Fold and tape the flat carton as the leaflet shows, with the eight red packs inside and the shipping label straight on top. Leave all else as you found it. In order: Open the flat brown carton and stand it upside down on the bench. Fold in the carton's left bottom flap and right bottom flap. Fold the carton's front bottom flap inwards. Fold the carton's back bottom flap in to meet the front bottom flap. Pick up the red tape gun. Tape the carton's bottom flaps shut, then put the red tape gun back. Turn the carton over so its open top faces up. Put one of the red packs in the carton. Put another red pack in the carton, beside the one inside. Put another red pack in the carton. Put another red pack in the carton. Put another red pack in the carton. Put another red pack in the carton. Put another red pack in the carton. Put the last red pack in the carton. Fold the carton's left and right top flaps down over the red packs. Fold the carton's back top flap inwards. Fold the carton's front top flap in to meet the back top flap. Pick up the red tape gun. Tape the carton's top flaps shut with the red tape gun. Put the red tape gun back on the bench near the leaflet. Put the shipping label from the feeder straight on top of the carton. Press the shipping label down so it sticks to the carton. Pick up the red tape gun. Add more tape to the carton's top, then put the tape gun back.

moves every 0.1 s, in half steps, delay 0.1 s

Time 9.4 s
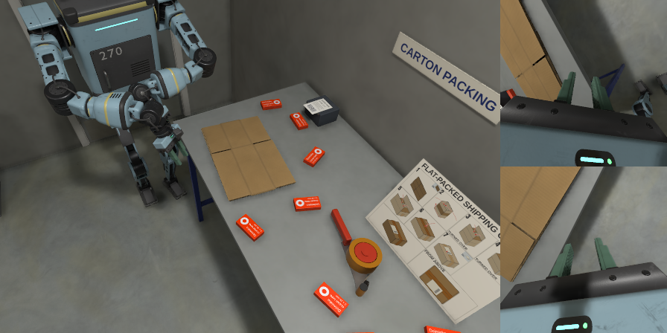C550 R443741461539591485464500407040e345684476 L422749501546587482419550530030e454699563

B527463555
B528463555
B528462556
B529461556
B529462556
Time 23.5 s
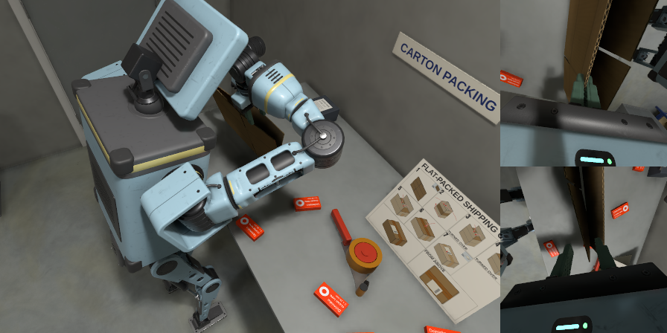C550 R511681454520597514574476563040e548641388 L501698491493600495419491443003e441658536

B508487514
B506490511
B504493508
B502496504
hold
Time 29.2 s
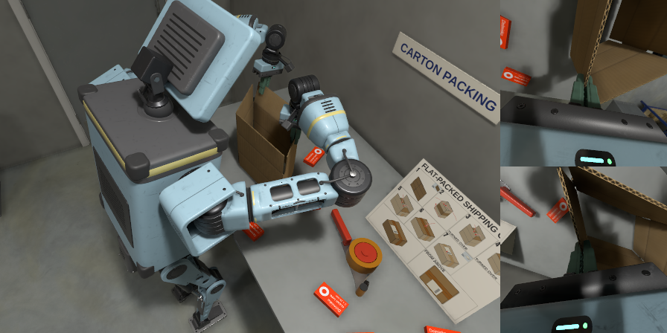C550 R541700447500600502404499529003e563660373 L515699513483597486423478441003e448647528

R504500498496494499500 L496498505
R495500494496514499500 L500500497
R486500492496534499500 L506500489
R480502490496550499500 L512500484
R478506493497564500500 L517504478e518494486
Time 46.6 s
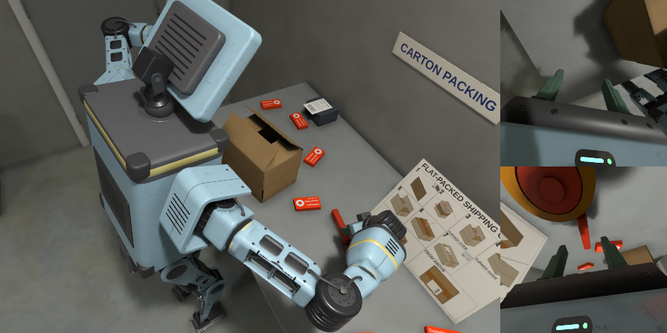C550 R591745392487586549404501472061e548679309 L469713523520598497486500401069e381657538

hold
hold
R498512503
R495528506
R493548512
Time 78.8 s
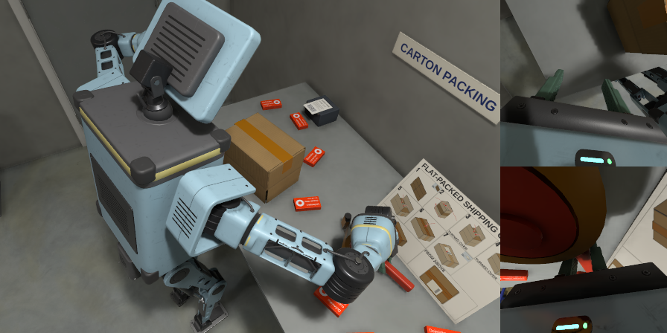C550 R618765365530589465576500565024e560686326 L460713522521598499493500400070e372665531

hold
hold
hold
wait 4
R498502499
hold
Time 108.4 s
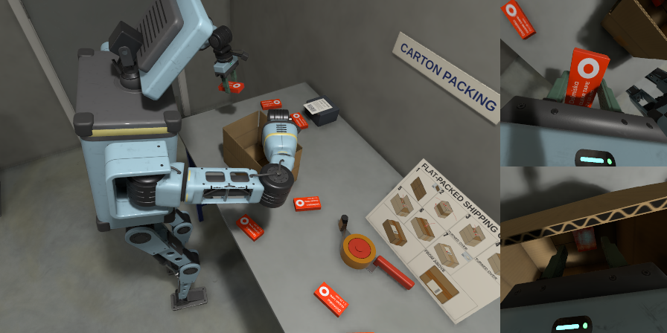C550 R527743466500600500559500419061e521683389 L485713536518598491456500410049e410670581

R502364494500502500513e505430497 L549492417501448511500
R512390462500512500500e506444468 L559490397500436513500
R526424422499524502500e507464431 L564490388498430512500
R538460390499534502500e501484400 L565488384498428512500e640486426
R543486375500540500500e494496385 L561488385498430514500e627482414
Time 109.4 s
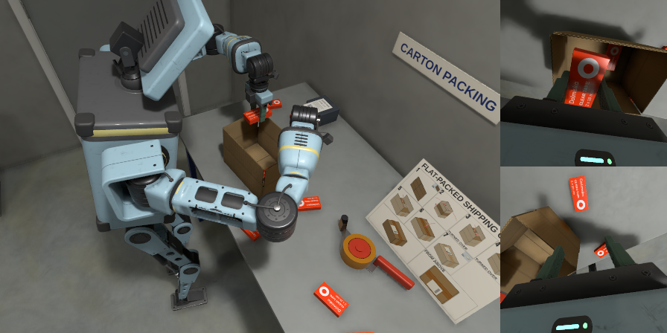C550 R543710420500600501511501401074e516668345 L513709487500600501557500418049e469666548

R543504369498542499500e455498415 L502498494498496499500
R544512371500542500500e453500423
R543524375500542500500e454506433
R542546377499540502500e457514443
R540558383500538500500
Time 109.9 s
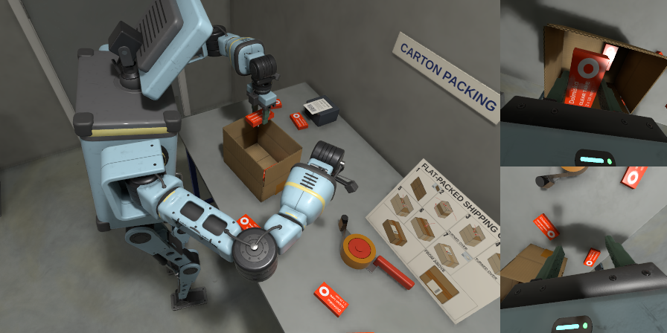C550 R555714385500600500472500404074e504670325 L513708485500600500560500420049e469666548

R539574388498536499500
R536580398498532499500
R533588401500532500500
R533590401500532500500
R531586407498530499500
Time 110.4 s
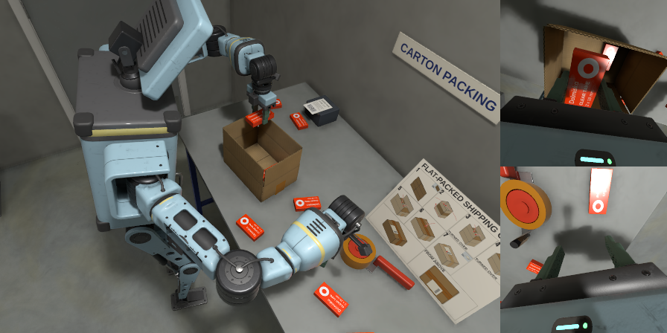C550 R564733359499600500445500416074e498675318 L513708485500600500560500420049e469666548

R528576415499528497500
R521556438499520497500e503510503
R514534462501512498500
R509514486
R501506496500502500500
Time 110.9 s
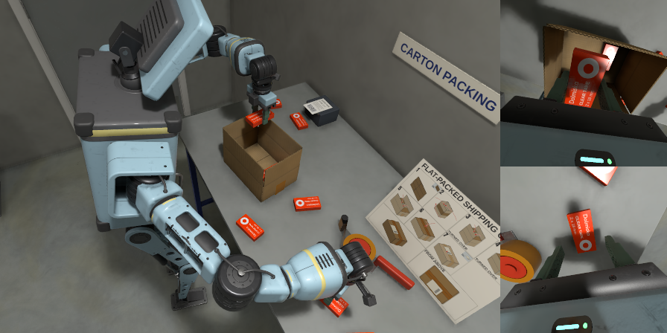C550 R570751339500600500428500430074e497679318 L513709485500600500560500420049e469666548

hold
hold
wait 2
R501498503
L502500501
hold
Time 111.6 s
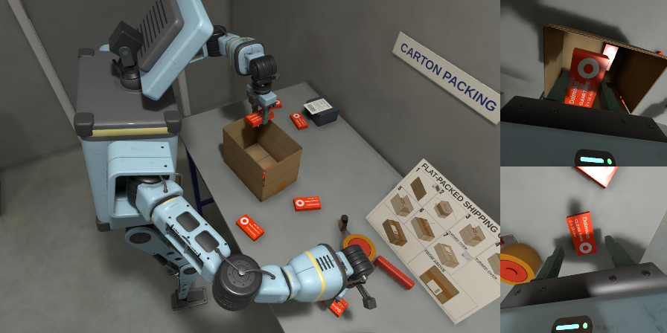C550 R570751339500600500428500431074e498679318 L513709485500600500560500420049e469666548

hold
hold
R499518502 L502518501
R498540506 L504540501
R498558506 L505576504
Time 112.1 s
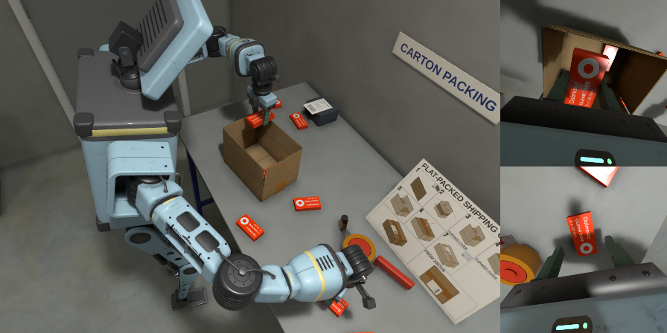C550 R570753340500600500428500431074e498680319 L514711485500600500560500420049e469667548

R499562504 L505604504
R497556501 L502626501
R499544502500500500473 L500632500500502500500e495562494
R500522500 L498630499e494558492
R500508500 L500624500e493558489
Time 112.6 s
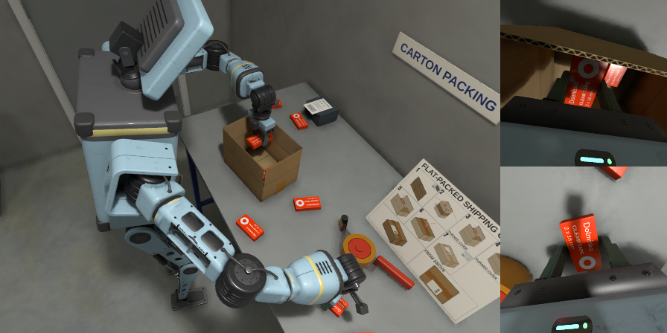C550 R570768341500600500428500431050e500686322 L515745486500600500560500420049e468684547

L500600500e493548487
L500574500
L500554500
R500498500 L498540499500500500512
R500484500 L500522500
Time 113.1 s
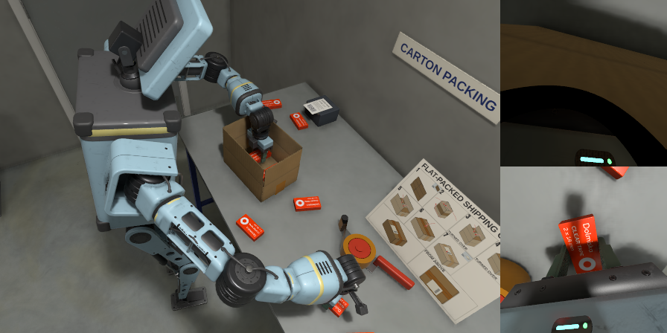C550 R570768341500600500428500431049e500686322 L515765486500600500560500420057e467694544

R499464502 L500502500
R498432508500498500500 L499484502
R493404517500494500500 L499464502
R487390542500484500500 L500430500
R477396566500476500500e497462491 L501402498e509448513
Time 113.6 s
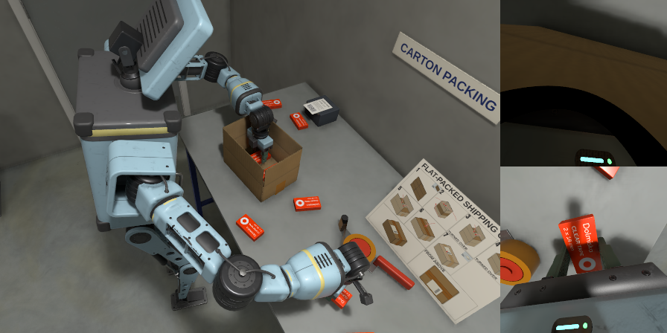C550 R569748345500600500432500427049e497679318 L515757486500600500559500420061e467691546

R472404584500468500500 L500382500
R470408591499466502500 L500372500
R469410595499464502500 L500366500
R468412597500464500500 L501370504502500501513e507432504
R467418601500462500500 L504384526503502499500e495434515
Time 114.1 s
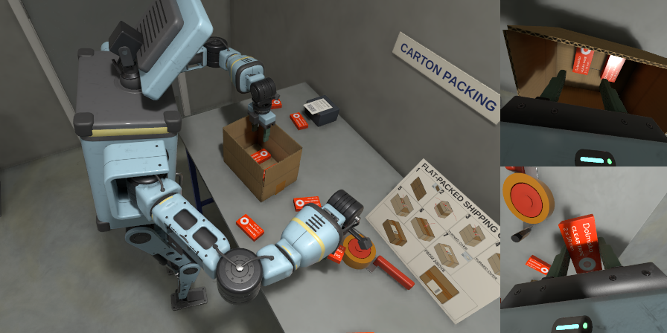C550 R561723369501600500458500409049e500672320 L515723486500600500560500420064e469674548

R466430605499462502500 L508408555501506496500
R463442614499462502500e539478550 L513444592502512494500
R461456620502460501500e541478557 L517482620504516493500
R459472626502460501500e545486566 L518498633505516491500
R459490626499460502500e545496577 L518504633505516489500
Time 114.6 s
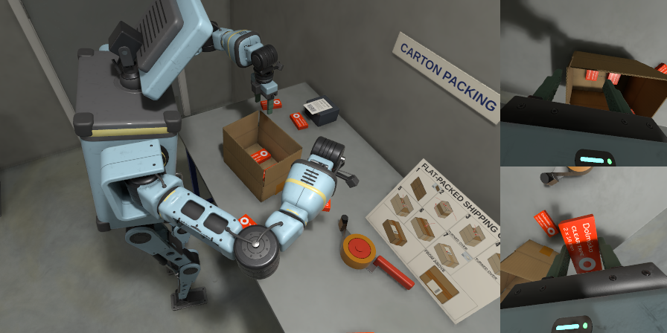C550 R550709400500600500494500400049e511667334 L518711511506600502550499414074e458667561

R459494627500460500500e543496584 L519504634505516489500
R459496626500462500500e537496589 L518514631505516489500
R457502627500462500500e535498597 L516534626505516491500
R459502627502462501500e529498603 L515548620505516491500
R459502627502460501500e523498608 L515570609505514491500
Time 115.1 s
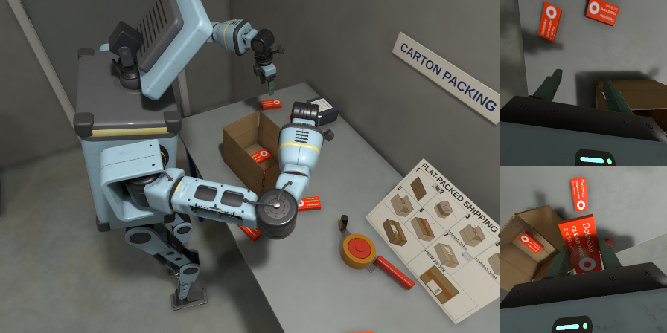C550 R539708434500600500530500405049e521666360 L523717546516599505537498407074e443670571

R459500626500462500500e516496612 L514584598505512491500
R462500618500464500500e506496611 L512598590504512493500
R466498605502468501500e497494597 L512598583504510493500
R475500576502476501500 L511594572504508493500
R483502547500484500500 L508590563504508495500
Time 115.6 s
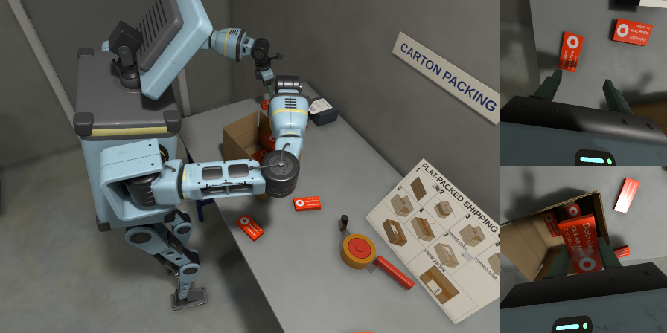C550 R530708461500600500556500417049e523665383 L526739568522597506528500404074e437677573

R494498521 L507564544501506496500
L506538527501504496500
L503518511
hold
L500500500500500500500
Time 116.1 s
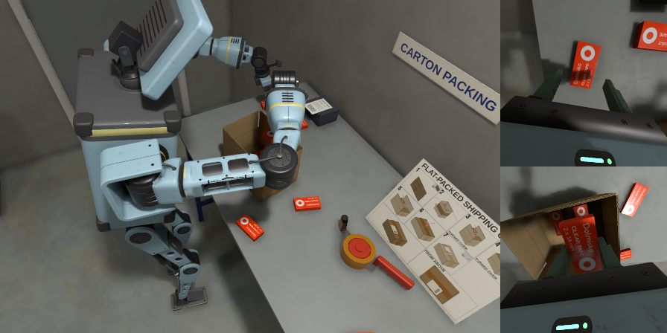C550 R528708466500600500560500420049e522665389 L527751577525597506524500403074e437684572

hold
hold
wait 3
R501502498
hold
hold
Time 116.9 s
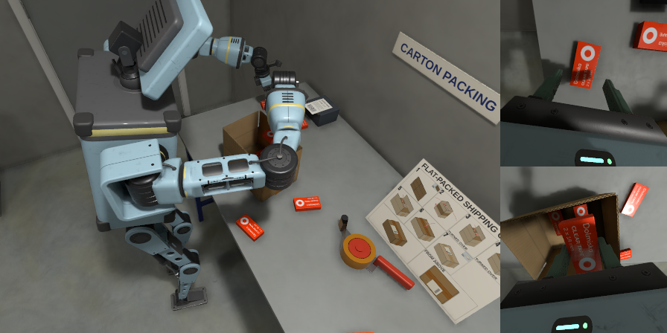C550 R528708465500600500560500420049e522665389 L527751577525597506524500403074e437684572

hold
R499514502 L506518500
R501534504 L515536500
R500568506 L518554501
R500594506500502500500 L520558504
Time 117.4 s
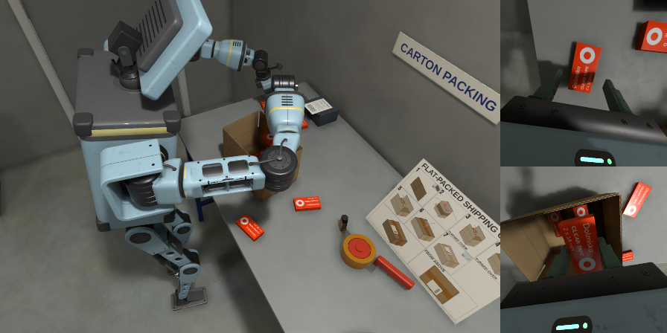C550 R528714466500600500560500420049e522667389 L529757577525597506524500403074e439686571

R501616504 L516552503
R499624502e496560499 L510540501500500500473
R498622499e494556498 L506522502
R500610500e491554501
R500590500e489544503
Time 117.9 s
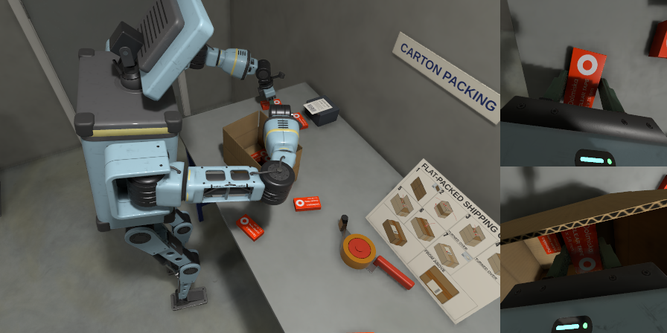C550 R528745467500600500559500420049e521682390 L532767578525597506524500403050e445692566

R500568500
R500548500
R500536500500500500512 L498498499
R500518500 L494482498
R500502500 L490460497e484474518
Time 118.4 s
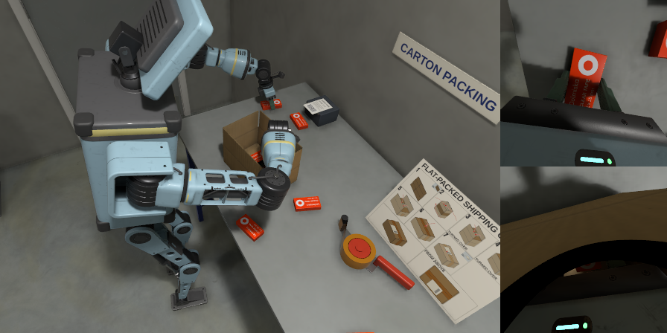C550 R528760467500600500559500420061e519692391 L532766577525597506524500403049e444691567

R500482500 L482424490e473458527
R500460500 L478396476499498502500e465450531
R498426499 L478380456499494504500e474448523
R498398499 L480382435496490507500e487452515
R502372501 L486376423496488507500e500452506
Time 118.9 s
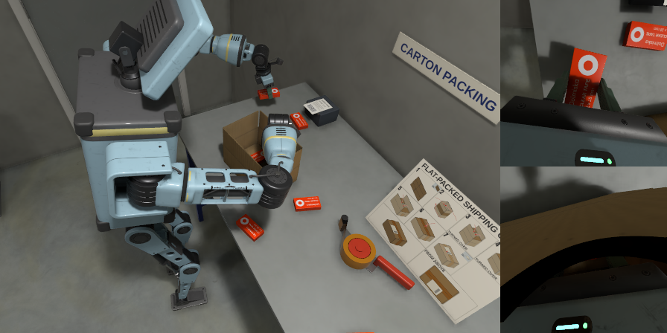C550 R528749467500600500559500420061e520688390 L527742570523597506527500404049e438682572

R499370497 L486388416495488509500e513458498
R499364496502498501500 L488388410496488507500e521458492
R496370486502490501513 L486396402495488509500e532458485
R485412445506460500500 L482416388496486511500e540464479
R475452404511430499500 L482434375495484509500e549470471
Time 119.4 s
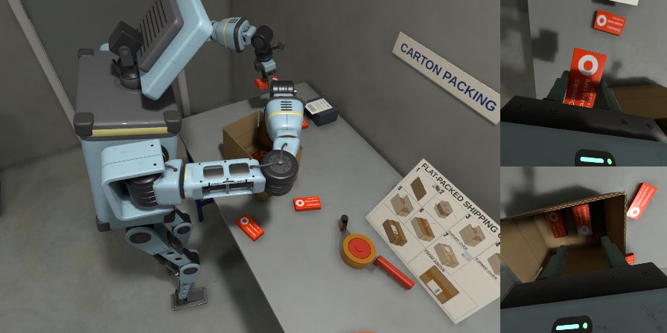C550 R527714464500600501565501424070e522670388 L523713547516599505538499407049e441670572

R469482377515414498500 L482458361495484509500e555480465
R466500372515410498500 L480478356495484511500e562486456
R464522374515410498500 L479494358495484511500
R464536378513410498500 L480496362495484511500
R466562385513416500500 L479500366495484511500
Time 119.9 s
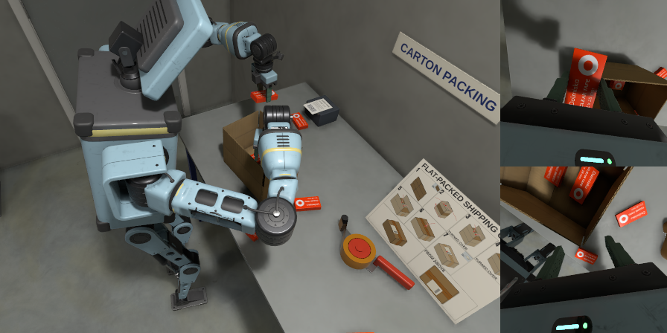C550 R519712432496599514600505493074e519672352 L518705510507600503551499414049e456665562

R469584396511426499500 L480500375495484509500
R473600412511436499500 L487500408496488505500
R477608424509444499500e438526424 L492500443497494503500e525494468
R481608433506452500500 L497502476
R482598442506458500500
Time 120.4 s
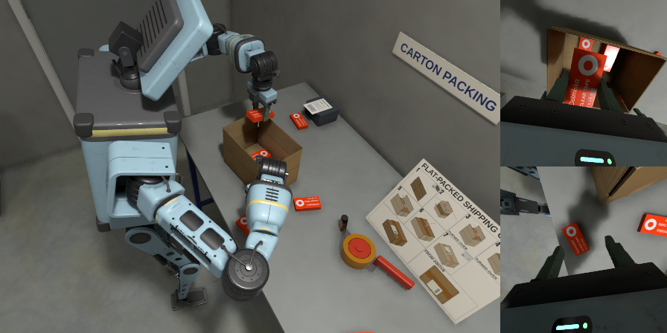C550 R512737408486597519585502552074e502682324 L514705485500600500560500420049e469664548

R486574456504468499500
R492546472503480499500
R497522489
R499508497500498500500 L499500502
hold
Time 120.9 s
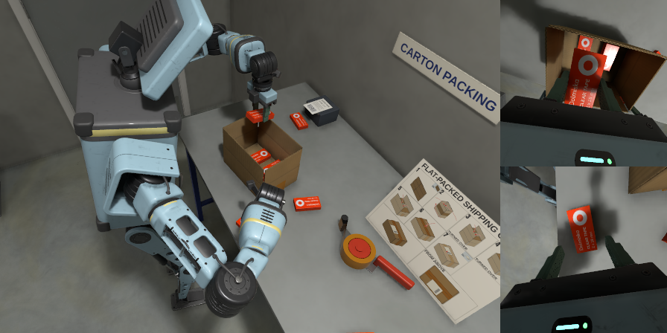C550 R509751399482597519573500569074e494685317 L514705485500600500560500420049e469664547

hold
hold
hold
R496516505 L502516501
R491536510 L503538503
R485552514 L507572504
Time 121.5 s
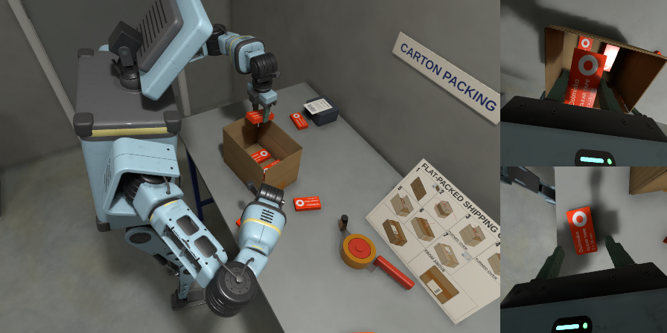C550 R508755400482597519573500569074e495687318 L514709485500600500560500420049e469666548

R485558514 L509600505
R488554513 L505622504e497558501
R491542508500500500473 L501630503e494560498
R494524505 L500628500500500500500e494562494
L498620499e495560490
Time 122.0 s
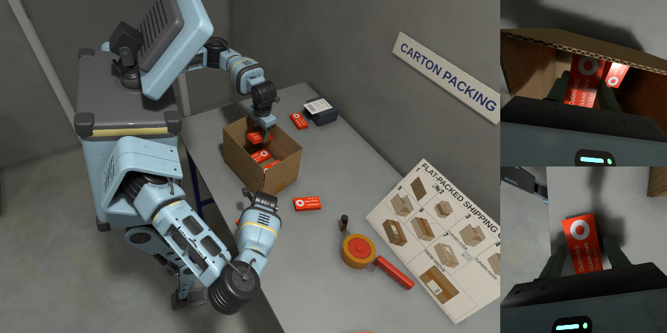C550 R505767403482597519573500569053e496692321 L515740486500600500560500420049e468682548

L498600499e496550492
L500572500e496536492
L500548500
R501498498 L500534500500500500512
R503486497 L500522500
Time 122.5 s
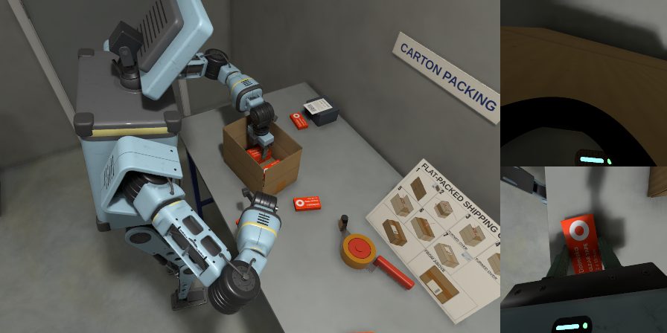C550 R505767403482597519573500569049e496692321 L515759486500600500560500420049e467691545

R506466494 L500506500
R511432491500502500500 L500482500
R514402488500504500500 L500460500
R514382496498508499500e502450486 L500428500
R511374505497514501500e509450497 L501398498
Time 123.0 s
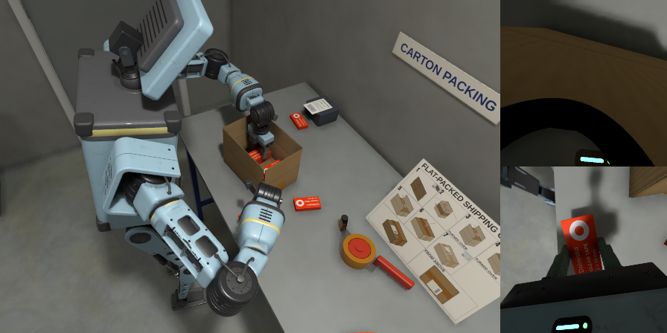C550 R508746401483597519575500566049e495684317 L515752486500600500560500420061e468688547

R508370515497518501500 L502376501
R507372523496524501500 L502366501e506430508
R511380539493534502500 L497366503500502500500e504428508
R518390558491546501500 L492374512501508498500e496434513
R528412586489562501500 L472412550500530494500
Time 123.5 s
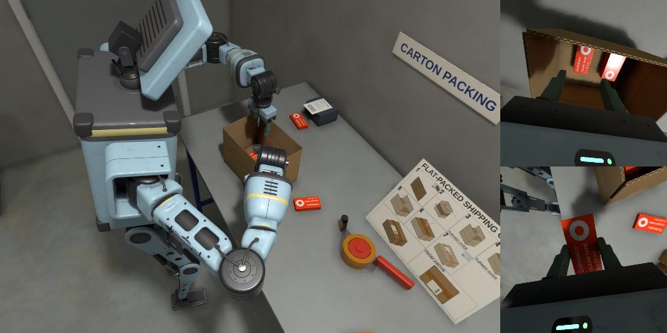C550 R511716408487597518588503547049e501675321 L515720486501600500559500419061e469673548

R534442607489576503500 L450456589500554492500
R535468624487584502500e569468628 L436488614502568488500
R536488626485586502500e556468637 L432500617500572485500
R538498627485588502500e544472643 L431506617502574486500
R538502623487588502500e529478643 L432508613502572488500
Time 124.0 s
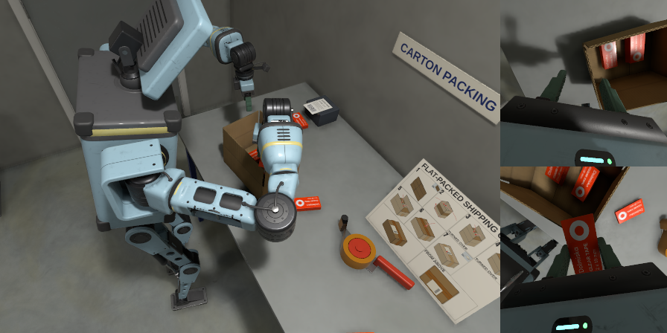C550 R521705441497599510595506469049e521665360 L498712515512599497502497400061e440669573

R536504616487582500500e514480636 L436508606502568488500
R533502604487574500500e502482624 L441506597502562488500
R525502577492556500500e496486593 L457504572502546492500
R515504546496534499500 L474502544501530496500
R511504518498516499500 L490500518
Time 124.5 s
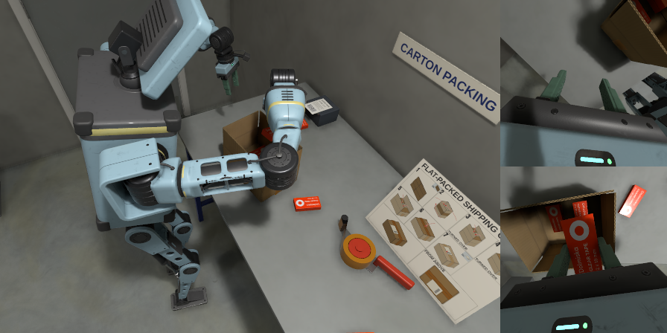C550 R527705464500600500564500423049e522661386 L485714536518598491457499410061e412670581

hold
L501500498500500500500
hold
R500502500 L502502501500500500540
R499514502 L516510503501496498540
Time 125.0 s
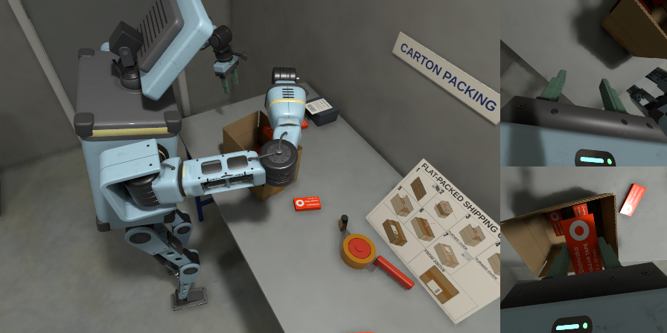C550 R528705465500600500560500420049e522661389 L485713537518598490453500412061e408670581

R501534503 L535520502499488496540
R501566504500502500500 L567536506500476492528
R502592507 L595552510500468487500
R501614504 L615564513498462485500e574526485
R501620503e498558499 L624568513499458483500e580528479
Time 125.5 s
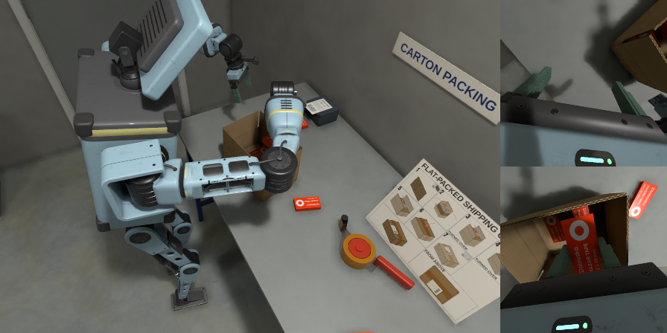C550 R528721466500600500559500420049e522668389 L501723539527596494471502404110e417674580

R500618500e494556500 L626568514501456484500
R500606500e493552502 L625566515501456482500
R498588499e493544502 L625568515500456481500
R500564500 L621570514499458483500
R502542501 L619562516501460484500
